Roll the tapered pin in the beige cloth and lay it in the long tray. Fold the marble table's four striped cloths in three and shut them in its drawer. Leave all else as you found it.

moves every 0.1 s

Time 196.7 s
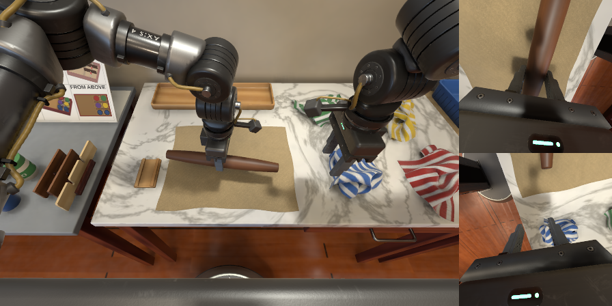C554 R556597315500600500501500600049e614507308 L495625333500600499487499401038e439531330 E500554

L513515500501492500500e515511501
L511519500501493500500e512516502
L509519500500495500500e512515501
L506515500500496500500
L503507499
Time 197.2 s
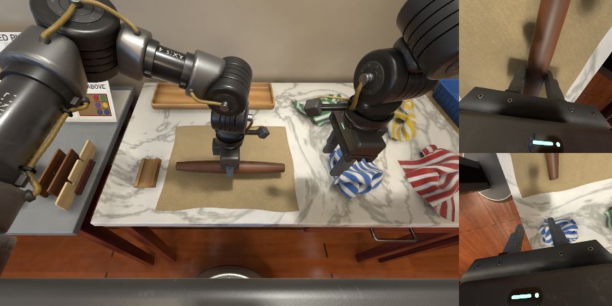C554 R556597315500600500501500600049e614507308 L500634333500600500499500400038e446537331 E500554

L501502499
hold
hold
hold
L500501500
L500503500
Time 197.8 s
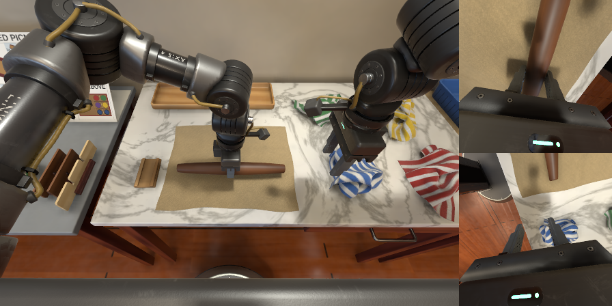C554 R556597315500600500501500600049e614507308 L501635333500600500499500400038e446538331 E500554

L500505500
L500505500
L500505499
L500504499
L499504499
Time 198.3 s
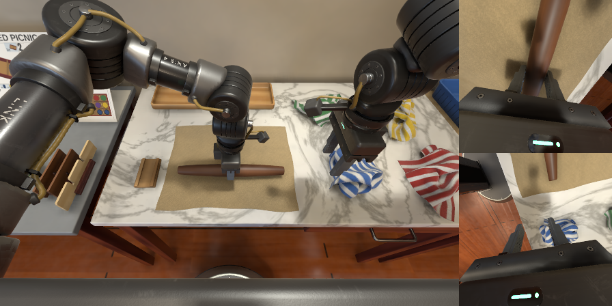C554 R556597315500600500501500600049e614507308 L501638333500600500500500400038e446541331 E500554

L499504500
hold
L500499500
hold
hold
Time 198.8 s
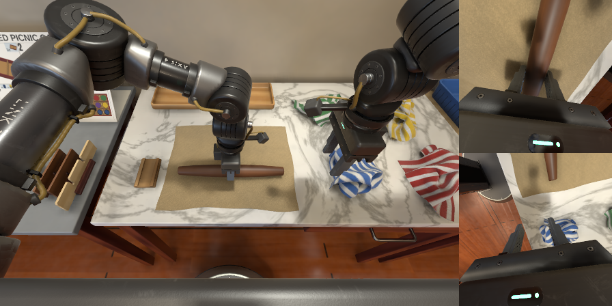C554 R556597315500600500501500600049e614507308 L501639333500600500499500400038e446541331 E500554

hold
hold
hold
L500500500500500500510
L500501500500500500505
hold
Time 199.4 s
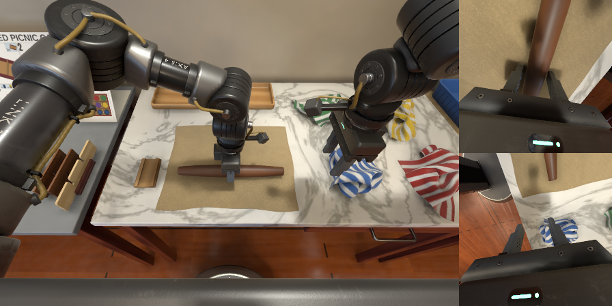C554 R556597315500600500501500600049e614507308 L501639333500600500499500400048e446541331 E500554

hold
hold
hold
L500500500500500500507
hold
hold
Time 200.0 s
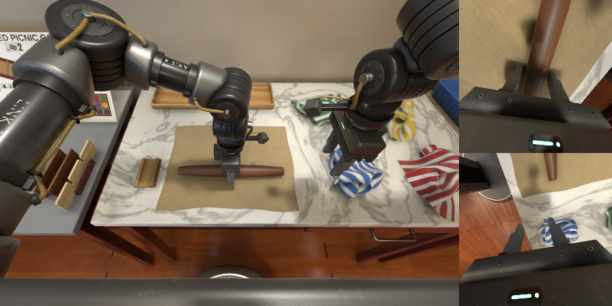C554 R556597315500600500501500600049e614507308 L501639333500600500499500400050e446541331 E500554

hold
L500500499500500500506
hold
hold
hold
R499503500 L499494500
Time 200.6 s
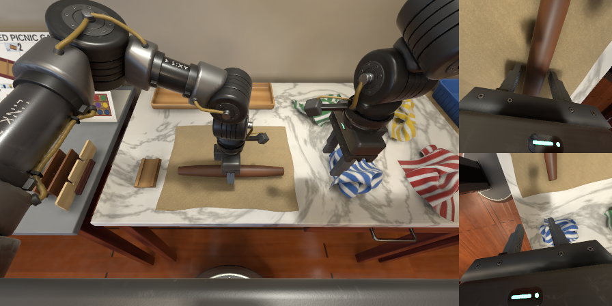C554 R556597315500600500501500600049e614507308 L501639333500600500499500400056e447541331 E500554

R497507500 L499487500
R496511500 L499479500
R494514500 L499475500
R491517499 L495475498
R487519499 L490479493500500500496
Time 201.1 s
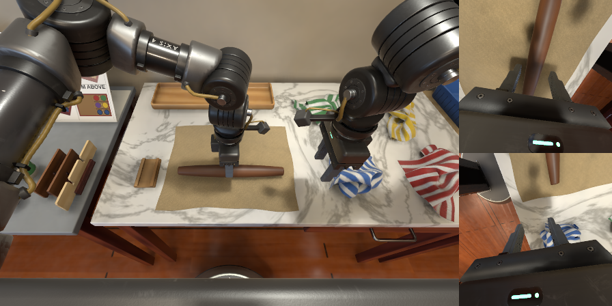C554 R552604315500600500501500600049e610512313 L499628332500600500499500400056e444534331 E500554

R479522497 L480489486
R471525496500500500497 L472497479499500500496
R467526496 L467501476e472497500
R467527496 L466501475499500500497
R469527495e460519519 L467501475
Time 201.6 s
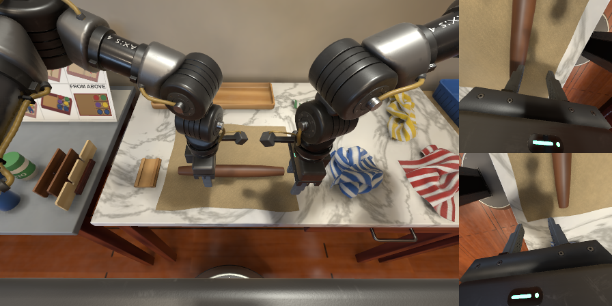C554 R538618313500600499500501600049e593521324 L484626320500600500499500400046e431531331 E500554

R470526495 L470502476
R475524497 L475504480
R481521498 L481507486
R489520499 L488512491
R495520499 L494516495
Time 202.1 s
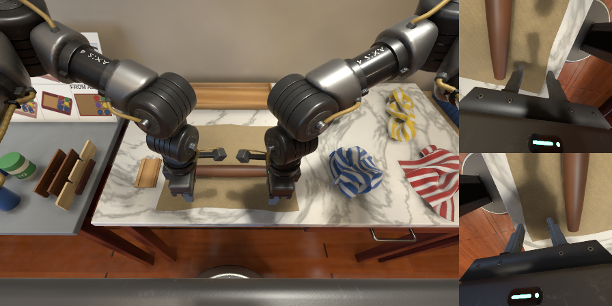C554 R527630311500600499501501600046e578532330 L474630312500600500499500400046e422534330 E500554

R499520499 L498518498
R500520500500500500497 L500519499
R500518500 L500518500
R500514500 L500515500
R500508500 L500508500
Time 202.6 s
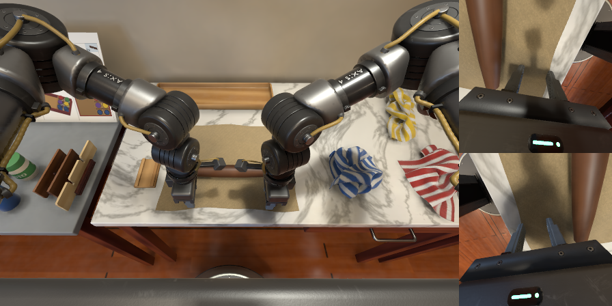C554 R527639311500600499501501600043e577541332 L473639312500600499499499400046e422543331 E500554

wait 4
L500500500
hold
hold
R500501499 L500501500
R500503500 L500503500
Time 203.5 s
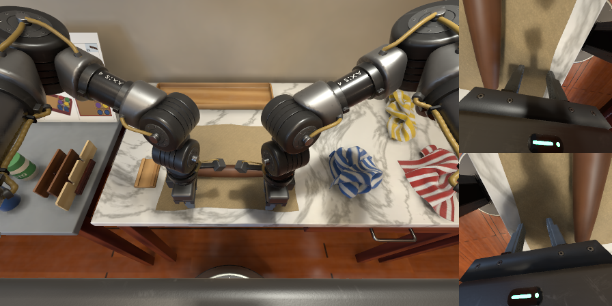C554 R527640311500600499501501600043e576542332 L473640312500600499499499400046e422543331 E500554

R500504500 L500505500
R500505500 L500505500
R500505499 L500504500
L500503499
R500502500 L500502499501500500497
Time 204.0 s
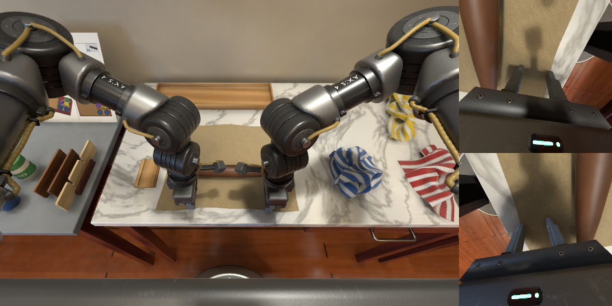C554 R527642311500600499501501600043e576543332 L473642312500600499499499400046e422545332 E500554

L500502500500500500508
hold
hold
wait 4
R500502501500500500497 L500502501500500500497
hold
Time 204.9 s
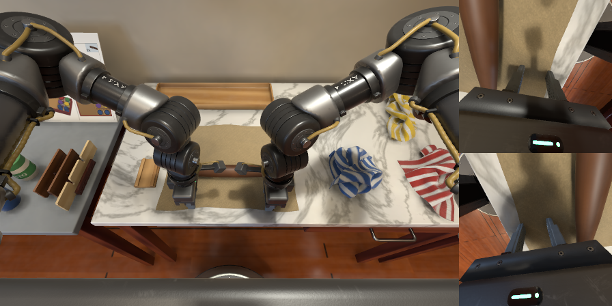C554 R527642311500600500500500600043e576544332 L473642312500600500499500400044e422545332 E500554

R500501502500500500493 L500502502500500500493
R500502503 L500502503
R500502504500500500496 L500502504500500500496
L500502504
R500502503500500500496 L500502503500500500496
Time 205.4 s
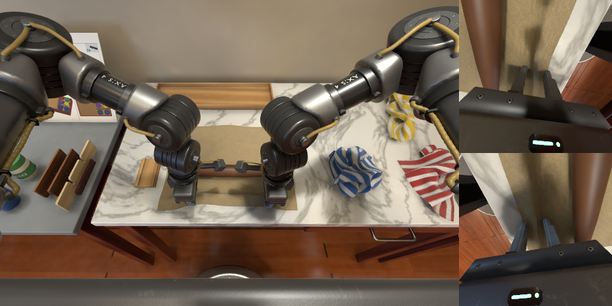C554 R527642312500600500500500600032e577544332 L473642314500600500499500400033e422545332 E500554

R500502504 L500502503
R500502504500500500496 L499502503500499500496
R500501503 L499502503
R500502503500500500496 L500502503500500500496
R501502503 L500502503
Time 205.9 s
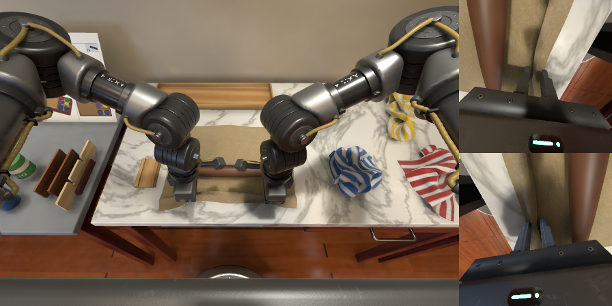C554 R527642314500600499500501600020e577543332 L473642315500600499500499400021e421545332 E500554

R501502503500500500496 L500502503500500500495
R501502503 L500502503
R500502503500500500496 L500502503500500500496
R500502504 L500502503
R500502504500500500497 L500502503501500500497
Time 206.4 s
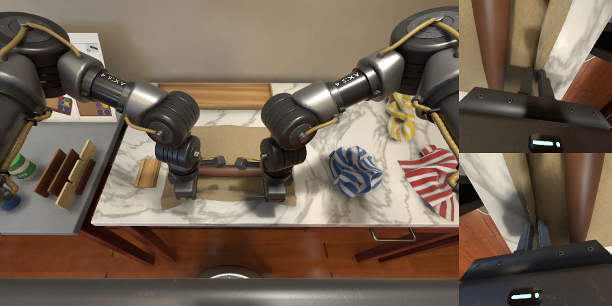C554 R527642315500600499500501600013e578543332 L473642316500600499500499400013e421545332 E500554

L500502503
R501502503501501500497 L499502503500500500497
R501502504 L499502503
R501502504500500500500 L500502503500500500495
R500502503 L500502503
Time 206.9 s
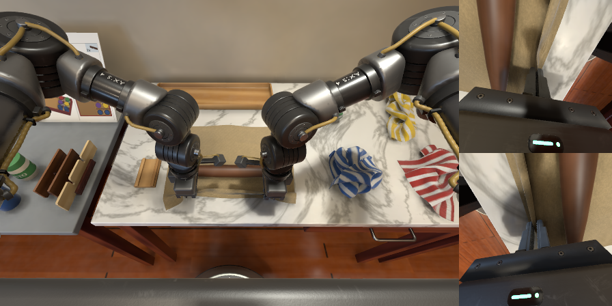C554 R527642316500600500501500600008e578543332 L473642317500600500500500400002e421545332 E500554

R500502503 L500502503
hold
hold
hold
R501503500
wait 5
R501498502 L500498502
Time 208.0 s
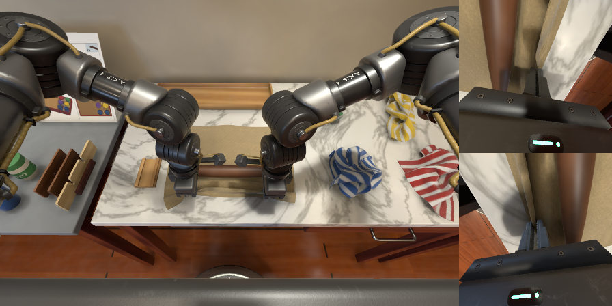C554 R527642317499600500501500600008e579543332 L473641318500600500500500400002e421545332 E500554

R501494504 L500494504500500501500
R501491506 L500491505
R500489505501500499500 L500489505
R500488505 L500489505
R499489506 L499489505
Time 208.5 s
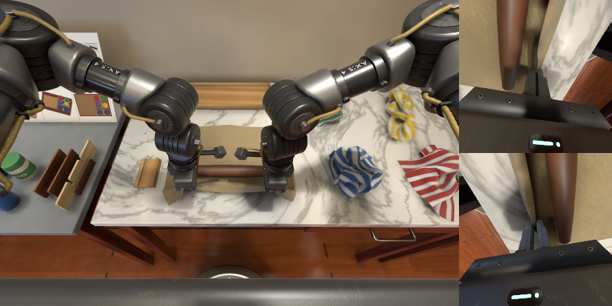C554 R527636319500600500501500600008e579539331 L473636320500600500500500400002e420541331 E500554

R500490506 L500490506
R501491506 L500491506
R501494503 L500494503
hold
hold
hold
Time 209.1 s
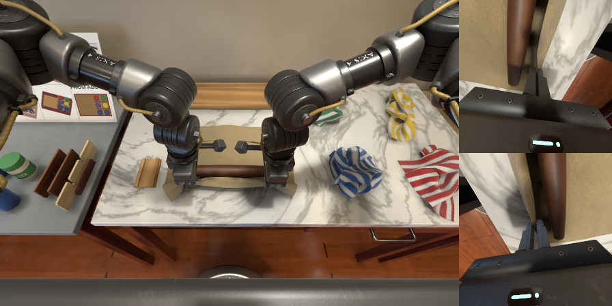C554 R527633321500600500501500600008e580536331 L473633322500600500500500400002e419538331 E500554

hold
hold
R500500500
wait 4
R500497503498500500500 L500497503498500500500
R500494507496500501500 L500494506497500500500
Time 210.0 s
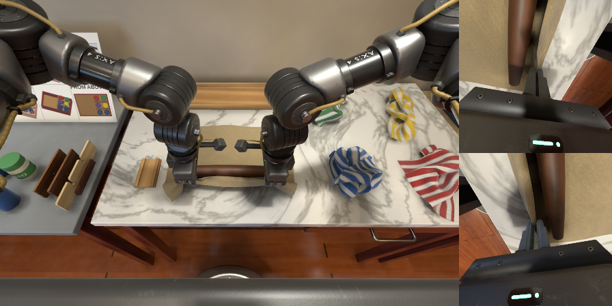C554 R527633322500600498500502600008e580536331 L473632323500600498500498400002e419538331 E500554

R500493509495500500500 L500493509496500499500
R500493509495500500500 L500493509495500499500
R500493509495500500500 L500493509495500500500
R500492509495500500500 L500493509495500500500
R500494509495500500500 L500494509496500500500
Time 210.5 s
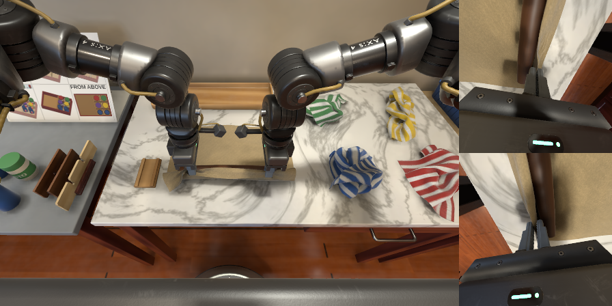C554 R527629327500599489501511599008e582534330 L473629328501599490500490401002e417536330 E500554

R500495509496500500500 L500495509496500500500
R500497510496500500500 L500496510495500500500
R500497511495500500500 L500497511495500500500
R500498511495500500500 L500498511495500500500
R500499511495500500500 L500499511495500500500
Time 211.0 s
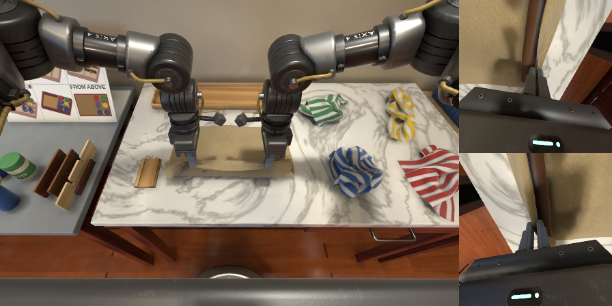C554 R527627332500598481501519598008e581533330 L473627333501598481499481402002e418535330 E500554

R500499511495500500500 L500499511495500500500
R500499511495500500500 L500499511495500500500
R500500511496500500500 L500500511496500500500
R500501511496500500500 L500501511496500500500
R500502511496500500500 L500502511496500501500e513496501
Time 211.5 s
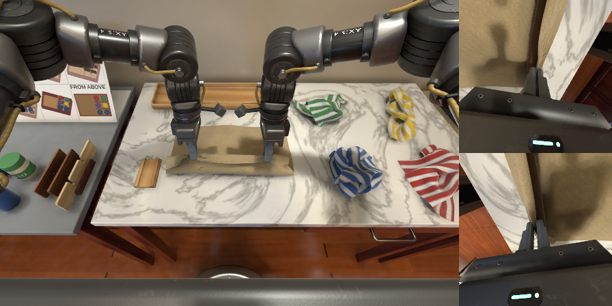C554 R527627338500596472501528596008e577534331 L473627339501596473500473404002e422536331 E500554

R501502511496500500500 L500502511496500501500e515495501
R501503511496500500500 L500502511496500500500e515497501
R500503511497500500500 L500502511496500500500e515499501
R500503511497500500495 L500503511496501500500e516500501
R500503511496500500500 L500503511497500500500
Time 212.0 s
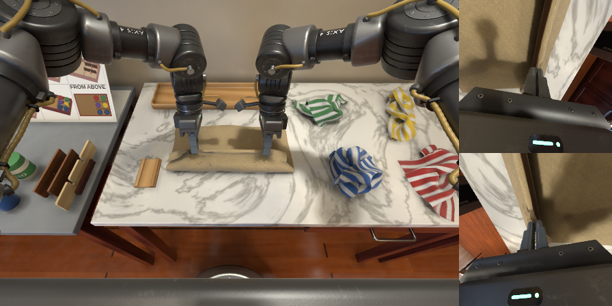C554 R527629344500594465501535594004e571536332 L473628345500594466499466406002e430535331 E500554

R501503511496500500500 L500504511497500500500
R500504510497500500500 L499505510496500501500
R500505510497500500500 L500505510496500501500
R500506509497500500500 L500506509497500500500
R500507509497500500500 L500506509497500500500
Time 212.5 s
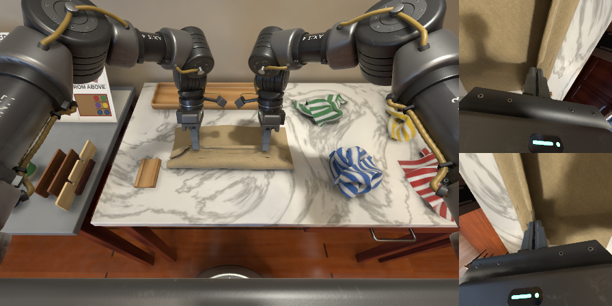C554 R527631350499591460501540591002e563539332 L473631350500591460499460409002e439538332 E500554

R500506508497499500500 L500506508497500500500
R500503505 L500503505
R500501502
hold
hold
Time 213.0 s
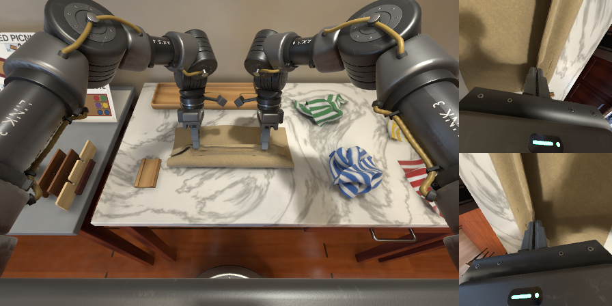C554 R527633352500591458500542591002e558541332 L473632352500591458500458409002e444541332 E500554

L500500500
R501500500
hold
hold
hold
hold
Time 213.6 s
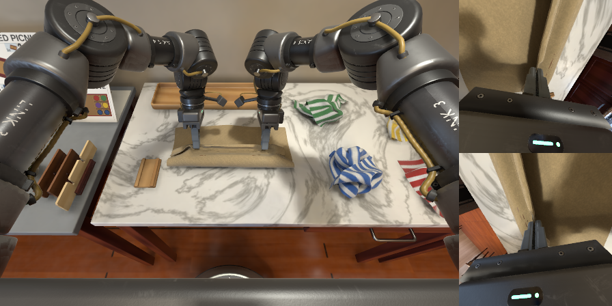C554 R527633352500591458500542591002e558541332 L474632352500591458500458409002e444541332 E500554

R500503502 L500503502
R500506505 L500506505
R501508506 L500508505
R501508506500501499500 L500509505
R500508504 L500509504
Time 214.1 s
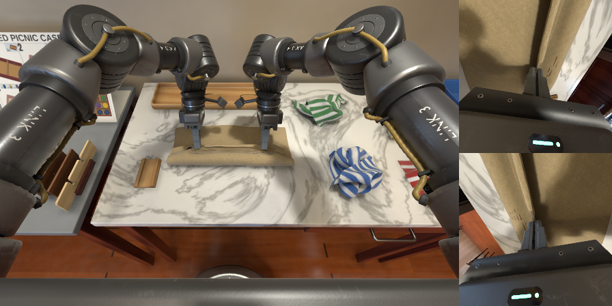C554 R527636354500590457501543590002e554544332 L474636354500591458500458409002e447544331 E500554

R500508503500500500500 L499509503
hold
R500502500 L500502501
R500500500
hold
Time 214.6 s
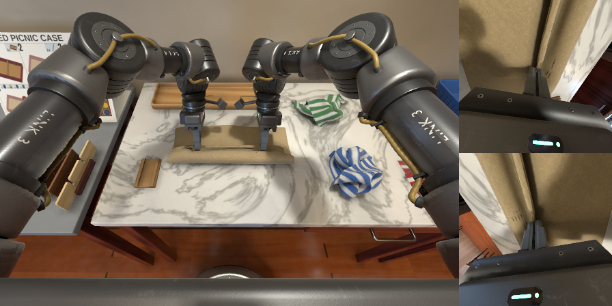C554 R527638355500591458501542591002e553546332 L473638355500591458500458409002e449546331 E500554

R500500500500500500510 L500500499500501500510
R500500502500500500507 L500500501500501500507
R500500504500500500511 L500500504500500501515
R500500505 L500500505
R500500506501500500511 L500500505501500500510
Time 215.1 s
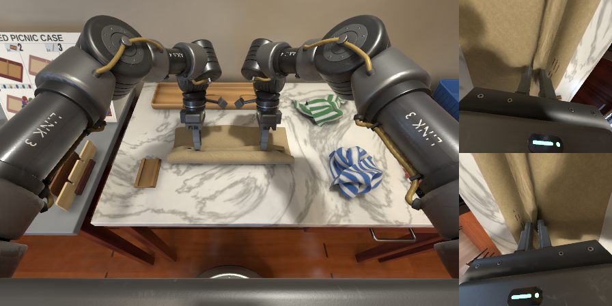C554 R527638357500591458501542591019e551547332 L473638357499591458499458409020e451547331 E500554

R500499508503500500500 L500499506503500500500
R500498509506500500500 L500498509505500500500
R500497510508500500500 L500496510508500500500
R500495509509500500500 L500495509509500500500
R500490506509500500500 L500490506509500500500
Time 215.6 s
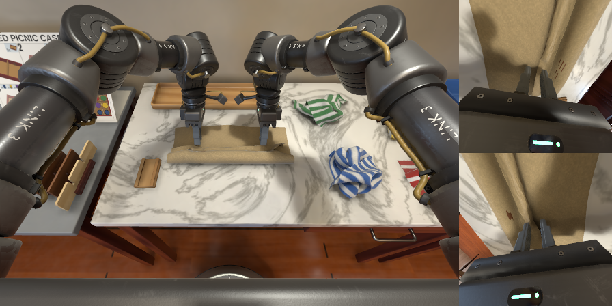C554 R527636361500595469501531595020e555544332 L473636361499595469499469405020e447544331 E500554

R500485503509500500500 L500486503509500500500
R500481500509500500500 L500481501509500499500
R500480498509500500500 L501479499509500499500
R500481498508500500500 L501480498508500500500
R500485499506500500500 L500485498506500500500
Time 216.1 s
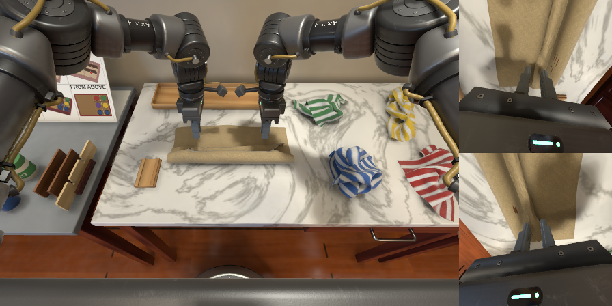C554 R527627361500599484501516599020e567534332 L474627361499599484499484401020e435534331 E500554

R500491500504500500500 L500492499504500500500
hold
L500500500
hold
R500501498 L500500499
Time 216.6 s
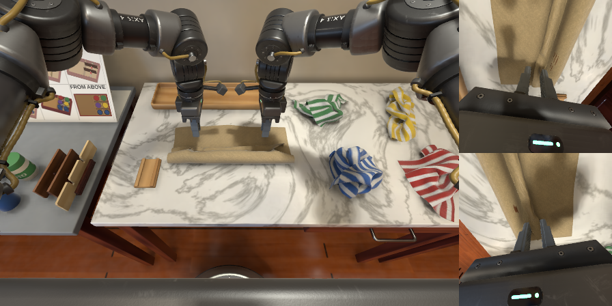C554 R527625361500599487501513599020e569532331 L474626361499599487499487401020e432532331 E500554

R498500493501500500500 L501500493501500500500
R497500487502500500496 L503501487502500500496
R495501478504500500500 L505501478504500500500
R494502470506500500493 L506501471506500500494
R493501467506500500500 L507500467506500499500e486496498
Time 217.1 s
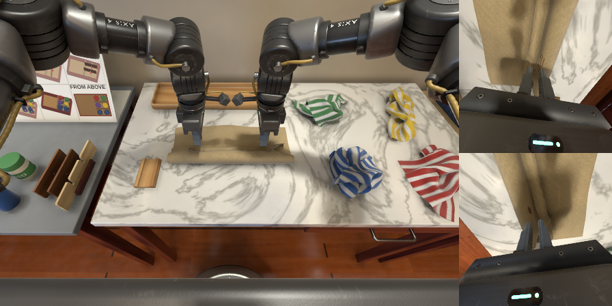C554 R525626351500600494501506600013e574531331 L476626351499600494499494400014e427531330 E500554

R493501468506500500500 L507501468506500499500e490496498
R494504474504499500500 L505504474504500499500e495499499
R497507481502499500500 L503507482502500500500
R499510488501500500500 L501510488
R500511492 L501512492500500500500
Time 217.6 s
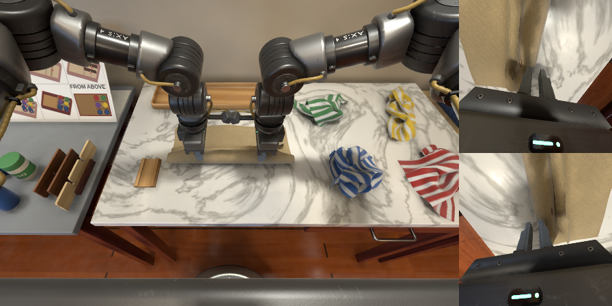C554 R523629340500600500500500600013e577532331 L478629340500600499499499400014e424531330 E500554

R500507495 L500507496
hold
hold
R500500500 L500500499
hold
R500502500 L500502500
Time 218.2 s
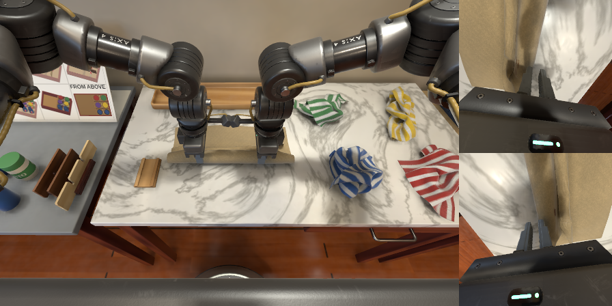C554 R523631339500600500500500600013e577534331 L478630340500600499499499400014e424533330 E500554

R500503500 L500503500
R500504500 L500504500
R500503500 L500503500
R500503500 L500502500
L500502500
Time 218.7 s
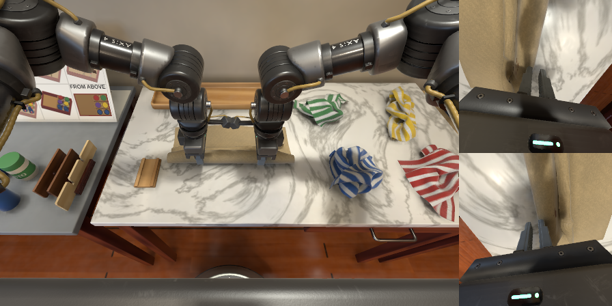C554 R523632339500600499500501600013e576535331 L478632340500600499499499400014e424534331 E500554

R500501500
R500501500 L500501499
L500501500
R500501500
R500501502 L500501502
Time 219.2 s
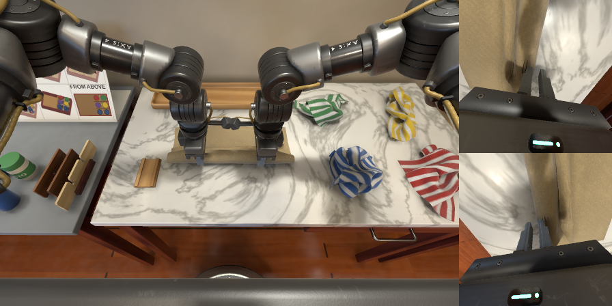C554 R523633339500600500500500600013e576536331 L478633340500600499499499400014e424535331 E500554

R500500505 L500500505
R500500506 L500500506
R500501507 L500501507
R500501507 L500501507
R500502506 L500501507
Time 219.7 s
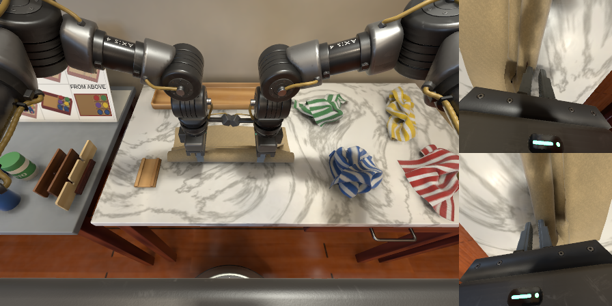C554 R523633343500600500500500600013e576536332 L478633343500600499499499400014e425535331 E500554

R500502507 L500502507
R500502507 L500502507
R500502507 L500502507
R500502507 L500502507
R500502507 L500502507
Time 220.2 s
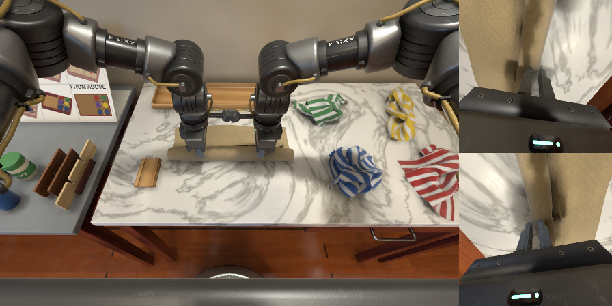C554 R523632346500600500500500600013e575536332 L478632346500600500499500400014e425535331 E500554

R500502506 L500502507
R500502506 L500502507
R500502507 L500502507
R500502507 L500501506
R500502507 L500501506
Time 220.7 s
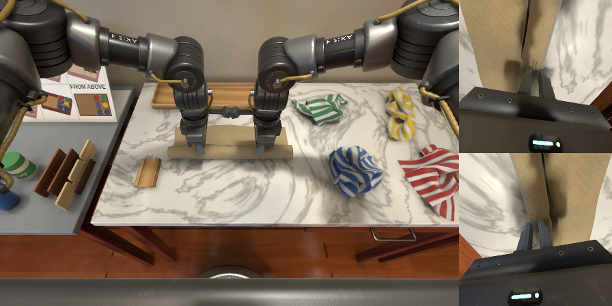C554 R523632349500600500500500600013e575536332 L478632350500600499499499400014e426535331 E500554

R500502506 L500502507
R500503507 L500502507
R500502507 L500502507
R501502507 L500501507500500500497
R501503507 L501502508500500500496
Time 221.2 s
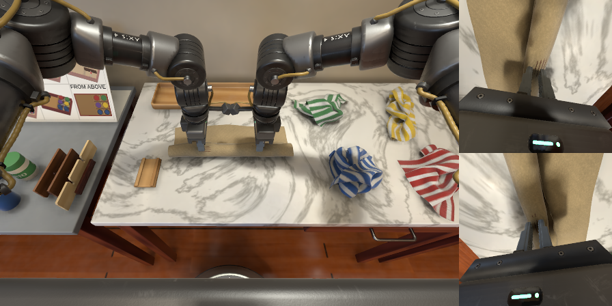C554 R523632353500600500500500600014e574536332 L478632353500600499499499400014e427535331 E500554

R500501507500500500497 L501500508500500500509
R500501507500500500509 L500501507
R500501507 L500501507
R500501507 L500501507
R500501507 L500501507
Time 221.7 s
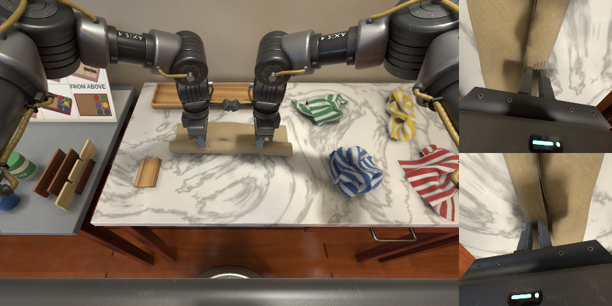C554 R523632356500600499500501600013e572536332 L478632356500600499499499400013e429536331 E500554

R500501506 L500501506
R500501506 L500501506
R500501507 L500501507
R500502507 L500501507
R500502507 L500501507
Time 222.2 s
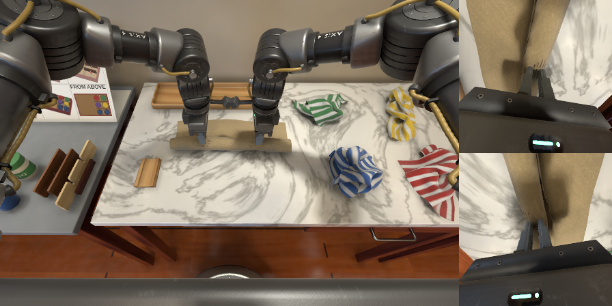C554 R523632359500600499500501600013e571536332 L478633359500600499499499400013e430536332 E500554

R500501507 L500502507
R500502507 L500502507
R500502507 L500501507
R500502507 L500502507
R500502507 L500502507
